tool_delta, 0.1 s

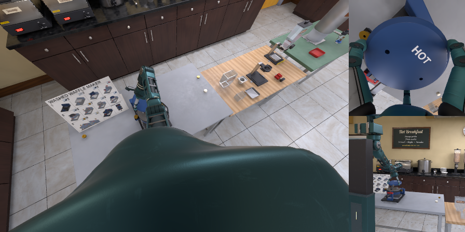R -208 703 461, -6 99 13, 64 -6 76, 148, tips 0 -93 147, 81 47 146, -81 47 146. Base. Camera 904, 0 90 43, 100 0 0

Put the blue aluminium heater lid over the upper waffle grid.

R473486503504493513500t500544508i464466508m534469509 B500500500
